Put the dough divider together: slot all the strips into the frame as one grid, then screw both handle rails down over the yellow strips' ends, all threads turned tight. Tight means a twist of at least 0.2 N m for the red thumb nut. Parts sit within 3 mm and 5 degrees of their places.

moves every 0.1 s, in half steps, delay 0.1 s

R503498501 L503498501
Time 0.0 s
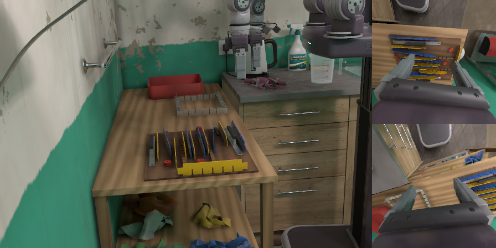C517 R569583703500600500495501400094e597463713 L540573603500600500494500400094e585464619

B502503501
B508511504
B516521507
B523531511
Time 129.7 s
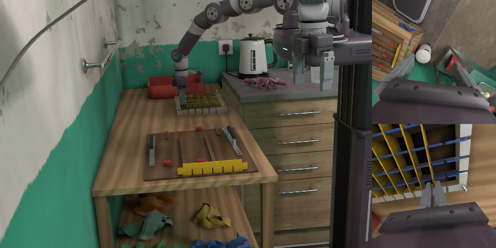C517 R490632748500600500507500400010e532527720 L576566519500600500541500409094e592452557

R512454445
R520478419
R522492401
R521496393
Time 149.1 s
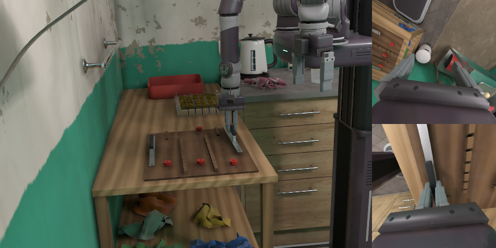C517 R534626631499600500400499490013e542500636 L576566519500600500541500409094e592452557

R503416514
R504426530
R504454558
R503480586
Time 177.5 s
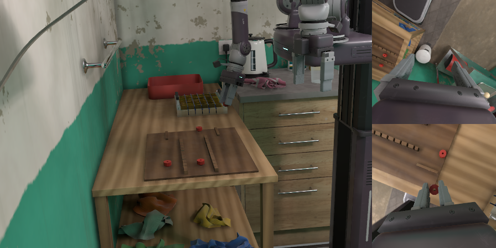C517 R534616675468592478444501583025e558494685 L576566519500600500541500409094e592452556

R506502617502530499500
R506500617502530499500
R506500619502532499500
R506500617502530499500
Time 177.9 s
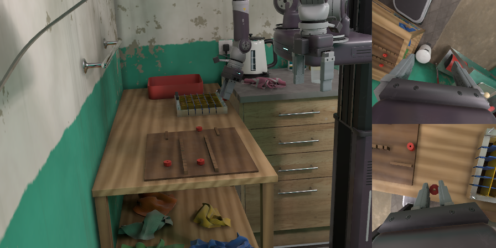C517 R535616699464592485464501593025e561494702 L576566519500600500541500409094e592452556

R505500615502530499500
R508504610502530499500
R507512602502526499500
R505528579502520499500
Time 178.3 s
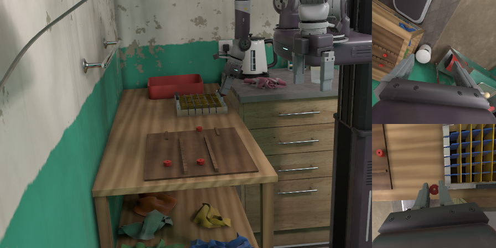C517 R536617725461592494487501599025e565496719 L576566519500600500541500409094e592452556

R503544550502514499500e489540546 Le501500502
R502542525
R501530510
R501514504
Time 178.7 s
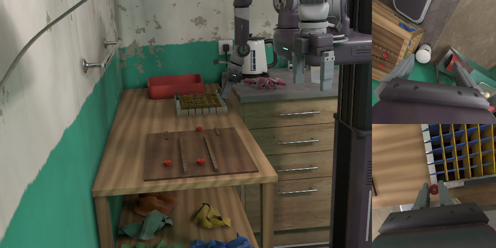C517 R536625732461592497493500600025e564504726 L576566520500600500541500409094e592452557

hold
hold
hold
hold
hold
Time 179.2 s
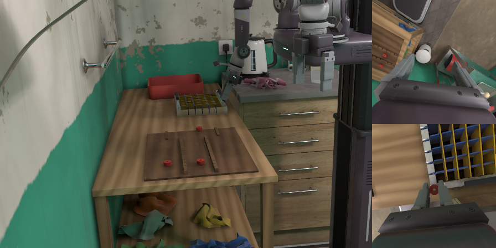C517 R536626732461592497493500600025e564504726 L576566519500600500541500409094e592452557

R499498498
hold
hold
hold
R501504496
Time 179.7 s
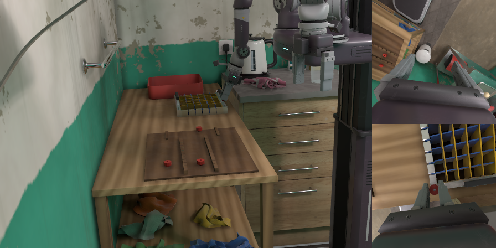C517 R536626732461592497493500600025e564504726 L576566519500600500541500409094e592452557

R502510493499500498500
hold
hold
hold
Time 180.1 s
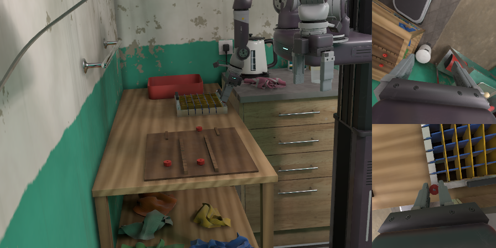C517 R536627731462592497493501600025e563505726 L576566519500600500541500409094e592452557

R500506500
R501512502
R503516501
R502514499
hold
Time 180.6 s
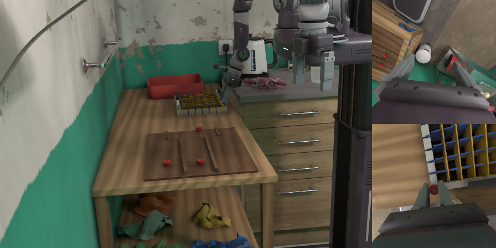C517 R536630731462592497493501600025e563508726 L576566519500600500541500409094e592452557

R500500500
hold
hold
R500498500501500502510
R500498500501500502507
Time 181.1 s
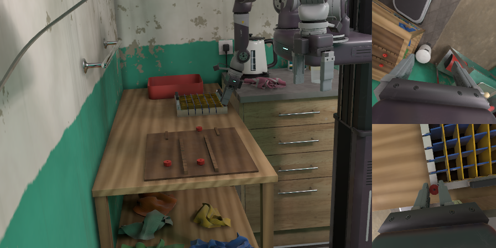C517 R536631731462592497493501600026e563509726 L576566519500600500541500409094e592452557

R500498500500500500500
hold
R502492499
R502480499
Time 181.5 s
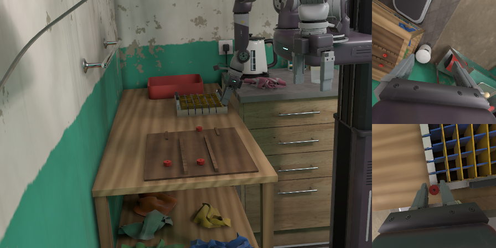C517 R536631731462592497493500600032e563509726 L576566519500600500541500409094e592452557

R501460496499500498500
R496438489500498494500
R492436477501496485509
R488456460501494474500
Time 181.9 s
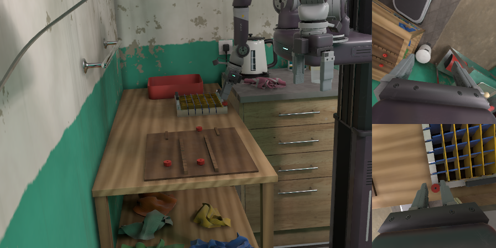C517 R536622731463593497492500600032e563500724 L576566519500600500541500409094e592452557

R484478448502492465500
R480494444504490463500
R474500435504488471500
R465502419502486482500
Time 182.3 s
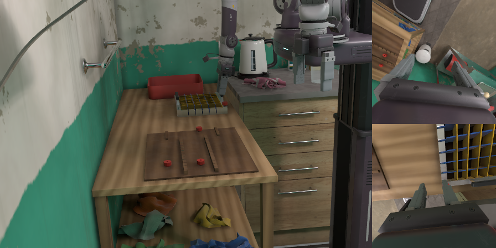C517 R532616720488599498486500599041e546491712 L576566519500600500541500409094e592452557

R456500407499484498500
R452498402496482512500
R450496401495482521500
R447496400494482524500
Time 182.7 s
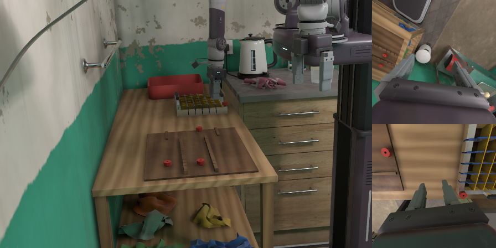C517 R522617700489599497474500597041e541492695 L576566519500600500541500409094e592452557

R445496399490482525500
R446496403489482523500
R449502406488484521500
R453512411490484520500e498530454
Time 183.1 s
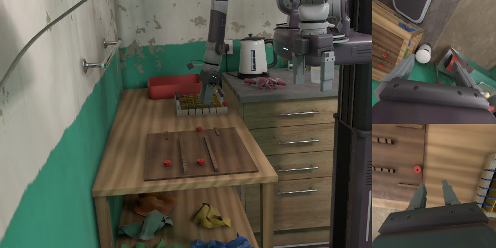C517 R512616682475596491463499593041e544494684 L576566519500600500541500409094e592452557

R463532433492488518500e495546468 Le500500500
R480554462493494511500e494564483 Le499498496
R493556486
R499542498499498503500
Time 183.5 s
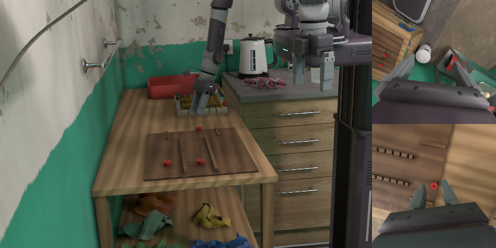C517 R504623667466593484456500590041e543504676 L576566519500600500541500409094e592452557

R501522504
R501508504
hold
hold
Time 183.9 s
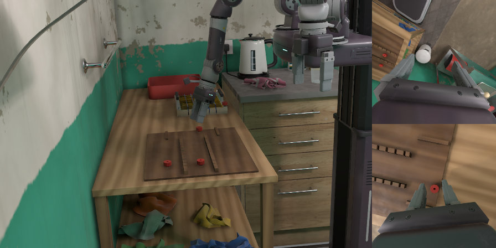C517 R503630666466592483455500589041e542510676 L576566519500600500541500409094e592452557

hold
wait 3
R503498503
hold
hold
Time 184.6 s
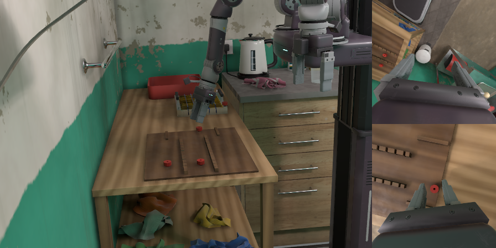C517 R503630667466592483455500589041e542510677 L576566519500600500541500409094e592452557

hold
R502506499
R504516499
R508524499
R506528500
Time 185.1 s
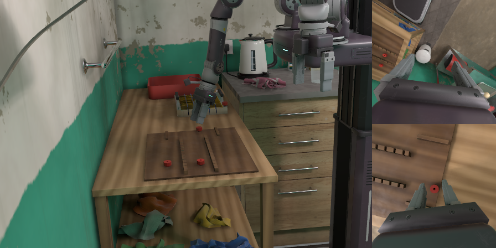C517 R504631666466592483455500589041e542512676 L576566519500600500541500409094e592452557

R504528501
R503522501
R501514502
R501506502
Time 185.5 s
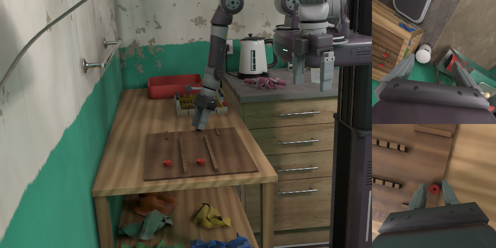C517 R504638666466592483455500589041e542518676 L576566519500600500541500409094e592452557

R503502501
hold
hold
R501498502500500500476
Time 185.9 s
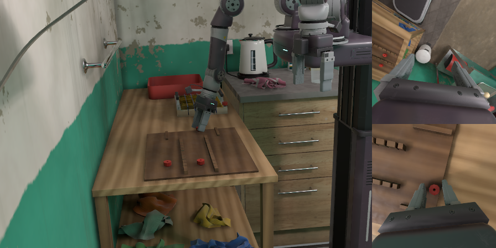C517 R504639666466592483455500589041e542518676 L576566519500600500541500409094e592452557

hold
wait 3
R503498501500500500492
hold
hold
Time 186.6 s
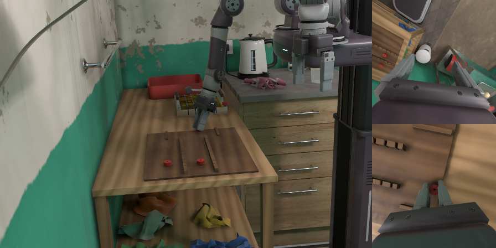C517 R504638666466592483455500589023e542518676 L576566519500600500541500409094e592452557

R500484500
R500466500
R503440501
R503420503
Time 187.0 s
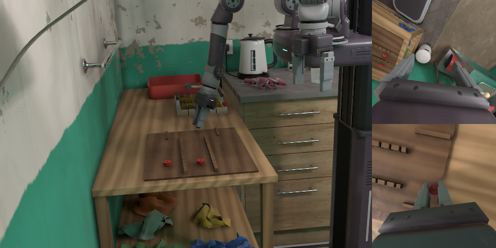C517 R504631666465592483455500589023e543511676 L576566519500600500541500409094e592452557

R498416513500502500500
R493428528499504498500
R482454557499510498500
R472482582500514500500
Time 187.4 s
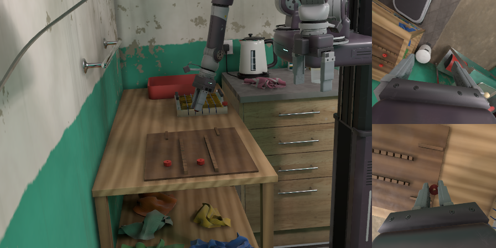C517 R503617670465592484457500590023e544499678 L576566519500600500541500409094e592452556

R466496601500518500500
R465500610500520500500
R466498612501520502500
R465498610503520501500
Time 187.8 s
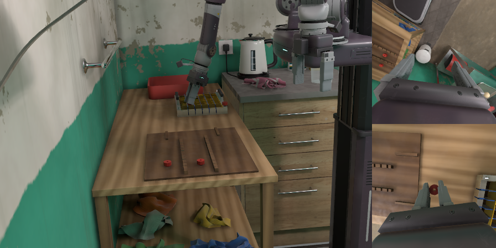C517 R495616694463592488471501596023e538498695 L576566519500600500541500409094e592452556

R465498610502520499500
R465498610500520500500
R466502608501520502500
R468510601503518501500
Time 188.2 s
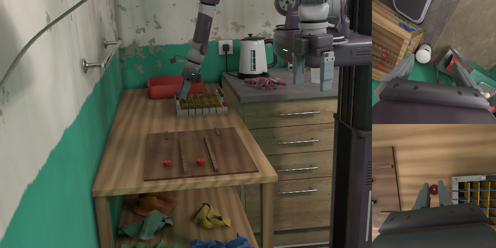C517 R488617717462592493485501599023e534500709 L576566519500600500541500409094e592452556

R475526577503514501500
R484542550503510501500
R493540528501506502500
R497528510
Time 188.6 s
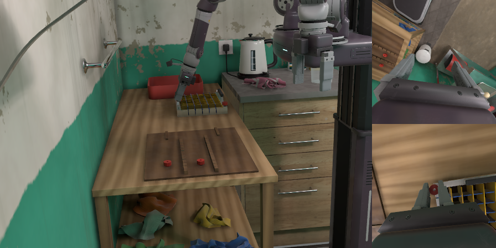C517 R484623729462592497492500600023e532506715 L576566519500600500541500409094e592452557

R501514502
hold
hold
hold
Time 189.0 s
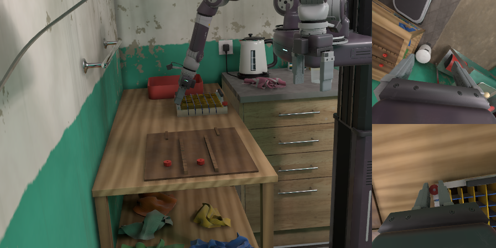C517 R483626729461592497493500600023e532511716 L576566519500600500541500409094e592452557

hold
hold
R501498497
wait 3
R503504501
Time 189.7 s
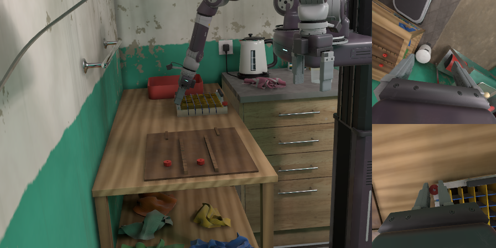C517 R483626729461592497493500600023e532511715 L576566519500600500541500409094e592452557

R503510501501500497500
R504514499
R504514499500500500500
R502512499
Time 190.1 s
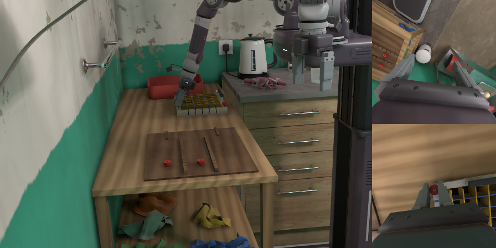C517 R484629729462593497493500600023e531513715 L576566519500600500541500409094e592452557

R502510499
R502506499
hold
hold
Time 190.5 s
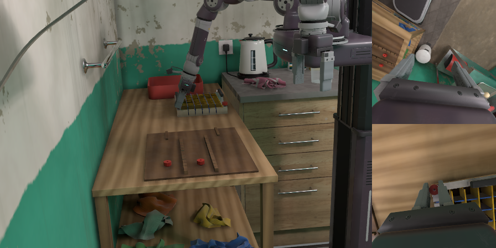C517 R484631729462592497493500600024e531515715 L576566519500600500541500409094e592452557

hold
R502496499500500500510
R502496499500500500509
hold
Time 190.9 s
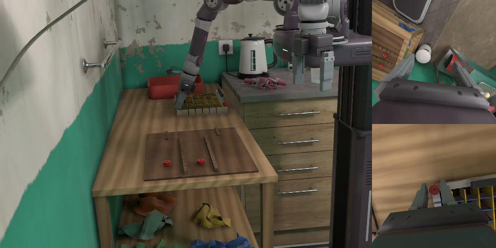C517 R483631729462592497493500600033e531515715 L576566519500600500541500409094e592452557

hold
R502492499
R502478499
R503456497
R505434490501498497500
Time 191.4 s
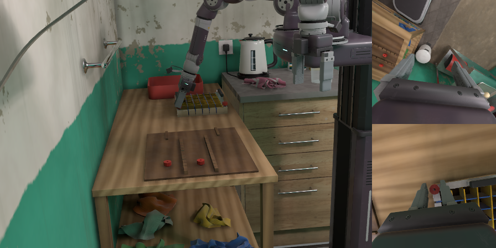C517 R483629729462592497493500600032e531513715 L576566519500600500541500409094e592452557

R509434467501490491509
R515454435501482480500
R519478417503478473500
R519494410503476473500
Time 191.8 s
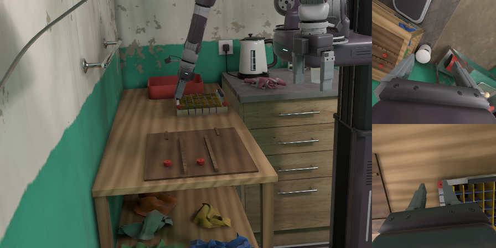C517 R485617722468595496486500599041e529500711 L576566519500600500541500409094e592452557

R520502412504476475500
R522502413508474474500
R523500411508474476500
R521498403508472480500
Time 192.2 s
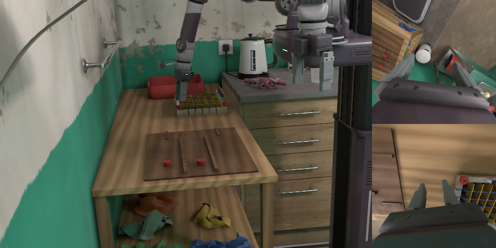C517 R488616703488599496468500595041e524497697 L576566519500600500541500409094e592452557

R516498397505472490500
R514498391499470498500
R515498388494470506500
R513498389493468509500
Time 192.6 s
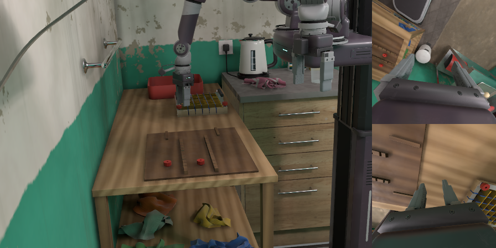C517 R492616679496600498447500585041e522495677 L576566519500600500541500409094e592452557

R513498389491468510500
R513498389491470510500
R511498390491470510500
R510498386490468508500
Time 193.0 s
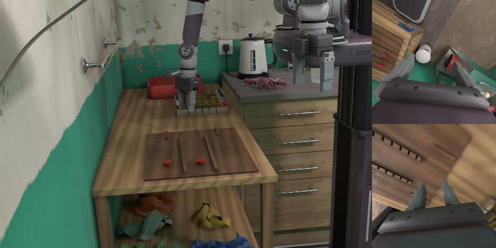C517 R495616654491599491429499570041e524494661 L576566519500600500541500409094e592452557

R509496388489470506500
R511496390487470507500
R511496388487470507500
R511496390487470507500
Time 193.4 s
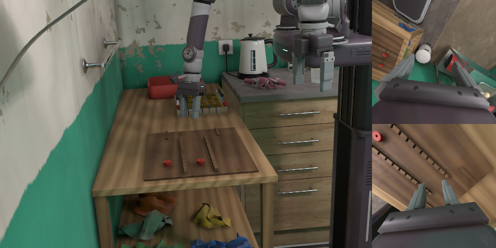C517 R497616630489598482415500552041e528496648 L576566519500600500541500409094e592452557

R511496388487470507500
R513496387487468505500
R513496389487468505500
R513496389487470505500
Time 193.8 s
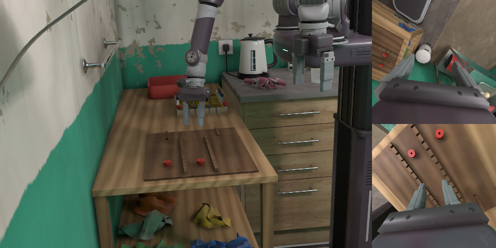C517 R499616609490596474406500534041e532499639 L576566519500600500541500409094e592452557

R513500393488472502500
R512508398488472502500
R511524418488476502500
R507548449492486501500
